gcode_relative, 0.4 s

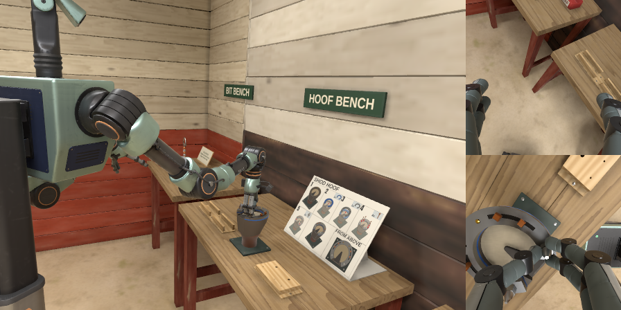R 613 -356 176, 0 0 -100, -100 -7 0, 2, tips 0 -10 145, 12 10 147, -12 9 147. L 545 235 279, 67 -1 -75, 27 -93 25, 126, tips 0 75 145, 12 -74 147, -12 -74 147. Base. Camera -456 -837 675, 86 46 -22, 48 -87 4

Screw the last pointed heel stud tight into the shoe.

T1 G91 G1 X-1.0 Y0.8 Z3.7 A0.1 B0.2 C14.5 S10.4
T1 M100 (thumb) 0.0 -14.7 3.8
T1 M100 (index) 0.0 12.0 2.5
T1 M100 (middle) 0.0 13.1 2.6
T2 G91 G1 X0.0 Y0.0 Z0.0 A0.0 B0.0 C0.0 S125.9
